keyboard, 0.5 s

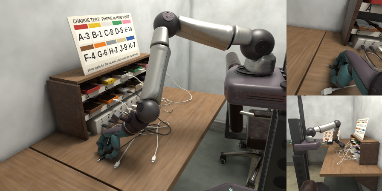R -161 475 619, -34 87 -35, -72 0 70, 7, tips 17 31 107, 18 62 108, 6 43 75, -10 41 66, -22 39 60. Base. Camera 479, -2 37 93, 100 5 0

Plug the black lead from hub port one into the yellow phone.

> f3 x4 thumb 0 5 0 index 0 -5 0
